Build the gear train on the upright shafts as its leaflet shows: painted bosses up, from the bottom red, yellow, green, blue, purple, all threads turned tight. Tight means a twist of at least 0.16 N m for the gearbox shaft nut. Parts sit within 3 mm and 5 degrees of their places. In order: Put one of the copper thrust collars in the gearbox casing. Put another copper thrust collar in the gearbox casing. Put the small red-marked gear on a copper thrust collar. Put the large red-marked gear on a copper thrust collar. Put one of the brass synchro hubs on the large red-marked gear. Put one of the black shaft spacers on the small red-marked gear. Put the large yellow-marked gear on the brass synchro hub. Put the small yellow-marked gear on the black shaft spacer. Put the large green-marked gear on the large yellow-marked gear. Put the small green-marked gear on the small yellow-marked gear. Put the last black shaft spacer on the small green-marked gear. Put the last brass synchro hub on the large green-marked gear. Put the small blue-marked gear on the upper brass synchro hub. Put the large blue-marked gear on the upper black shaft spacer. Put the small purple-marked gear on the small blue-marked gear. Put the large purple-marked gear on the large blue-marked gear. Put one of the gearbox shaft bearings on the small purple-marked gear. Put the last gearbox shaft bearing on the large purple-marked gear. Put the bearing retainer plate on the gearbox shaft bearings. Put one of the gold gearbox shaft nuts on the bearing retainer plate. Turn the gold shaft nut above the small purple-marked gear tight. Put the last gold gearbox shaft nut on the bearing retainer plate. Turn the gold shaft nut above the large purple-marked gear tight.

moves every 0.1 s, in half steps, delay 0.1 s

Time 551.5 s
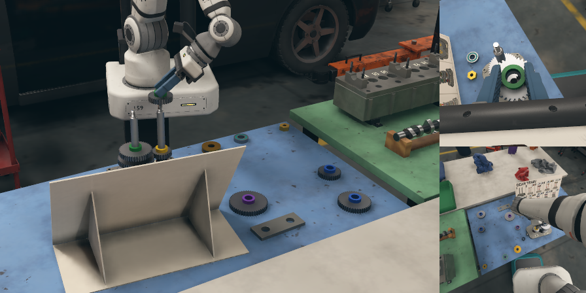C528 R462656613427567490487500599030e467553674

R500500500
R498506501
R497514499
R499522498
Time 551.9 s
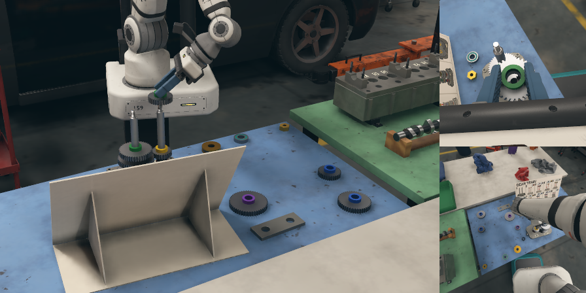C528 R462657613427567490487500599030e467553674

R500528500
R500528500
R500528500
R500532500
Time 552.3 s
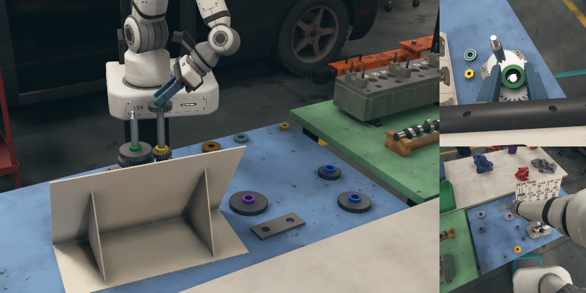C528 R462662612426567490487500599030e469555670

R501536502
R503552501
R502566499
R500574500
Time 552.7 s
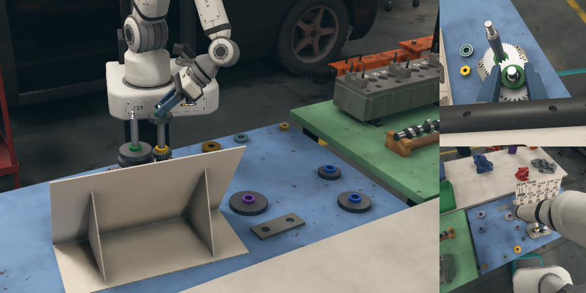C528 R462672612426567490487500599030e473558665

R500570500
R501556502
R501540502
R500526500
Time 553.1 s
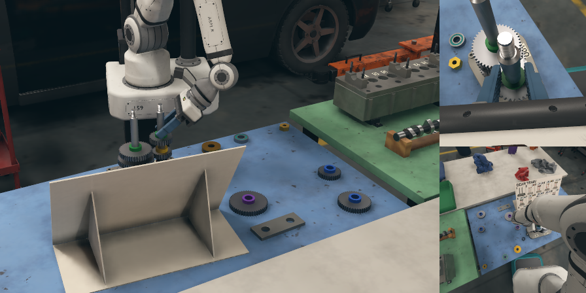C528 R462687612426567490487500599030e480566655

R502516499
hold
R501502502
R500502500502500499500
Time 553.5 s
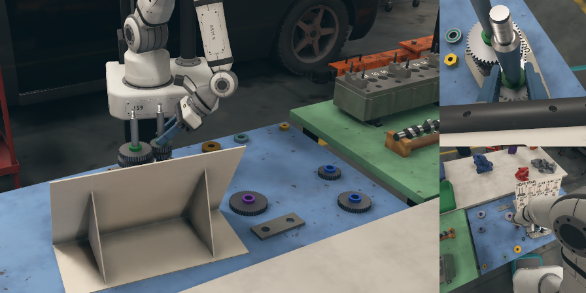C528 R462691612426567490487500599030e481568652

hold
hold
R500498500500500500500
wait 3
R500500500500500500512
hold
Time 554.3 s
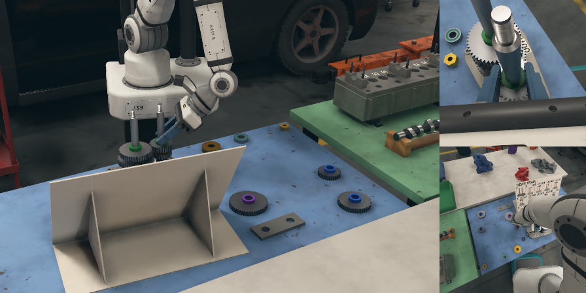C528 R462691612426567491487500599030e481568652

hold
hold
hold
hold
R511492502
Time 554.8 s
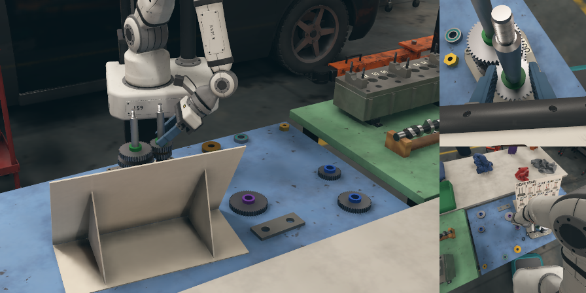C528 R462691612426567491487500599042e481568652

R527484505
R546486516500498500500
R559494528500496500500
R572510543500492500500
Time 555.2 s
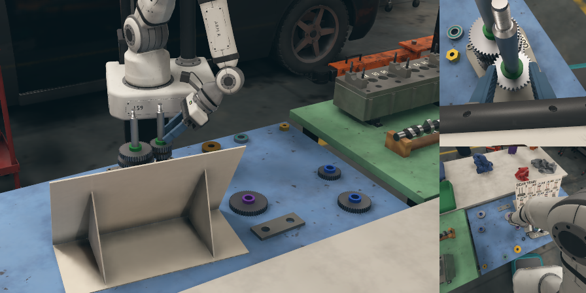C528 R467688614426567490487500599042e483567655

R579528557500490500503
R572548562500488500500
R561560559500488500500
R544564548502490499500
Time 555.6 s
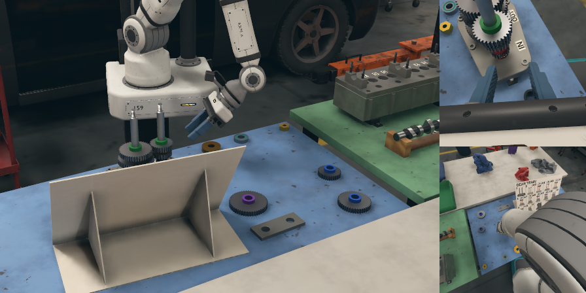C528 R483694625427566484479500598045e496571661

R526560533501494497500
R508548518501496497500
R499534509
R497518503
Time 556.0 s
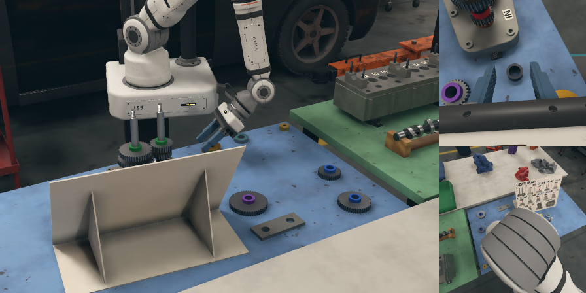C528 R490707633428567480474500596045e507579662

hold
hold
hold
R488518496
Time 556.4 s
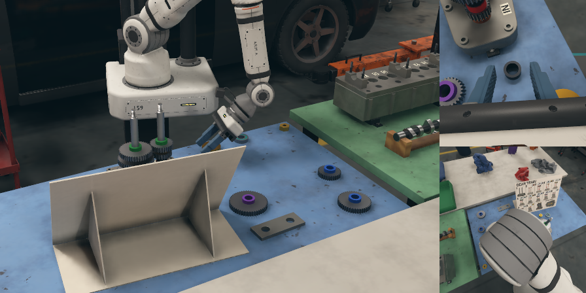C528 R489709634428567481474500596045e508581661

R478536493
R478542493
R483536495
R489528498
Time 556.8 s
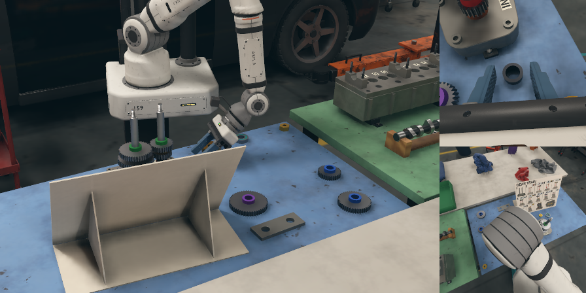C528 R486715632428567481474500596045e510585657

R490520497
hold
R498502501
hold
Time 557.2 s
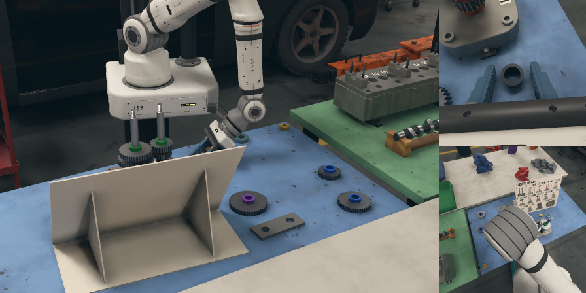C528 R484720632428567481474500596045e511589654

R500500500500500500468
hold
hold
hold
hold
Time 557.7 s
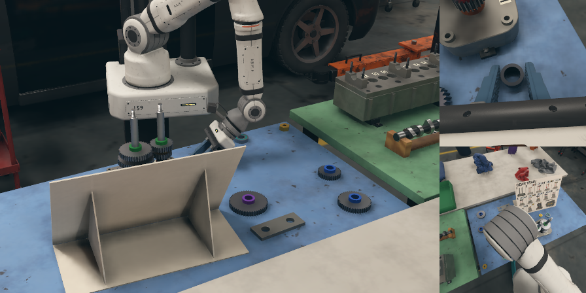C528 R484720632428567481474500596033e511589654

hold
hold
hold
R503482501
R504460499498502501500
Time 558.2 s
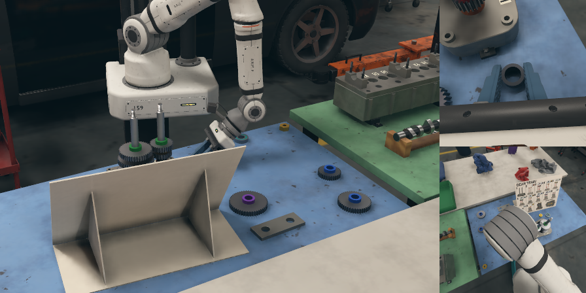C528 R484719632428567481474499596028e511589654

R502432493498504501500
R497410486500506500500
R493394479500510500500
R489384474501516502500
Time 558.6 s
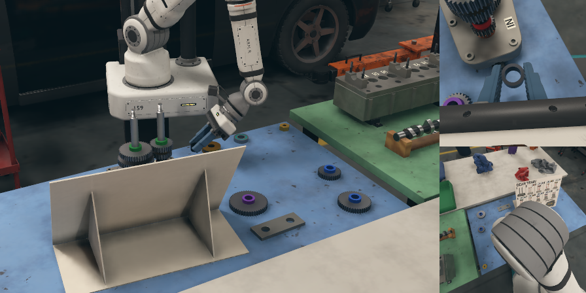C528 R484703630428567483477500597028e503578659

R486382473501520502500
R480382473501524502500
R476382473501530502500
R469386473501534502500
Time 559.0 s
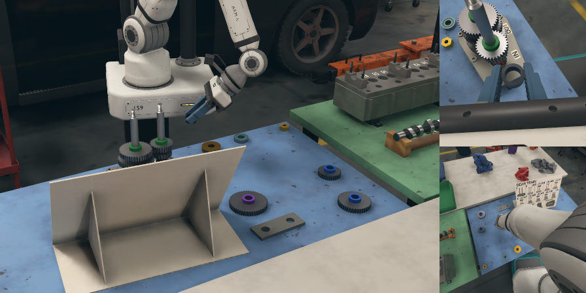C528 R481677624426567495493500600028e487564665

R458400470499536503500
R447420470499536503500
R438452469501528502500
R436482469501518502500
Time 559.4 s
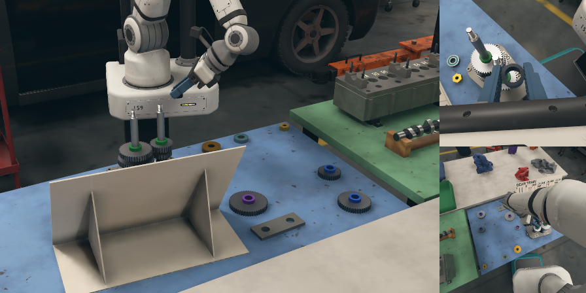C528 R471658617427567514519500598028e474557667

R450506479501512502500
R471520489498506501500
R488516496
R496504499500500500500
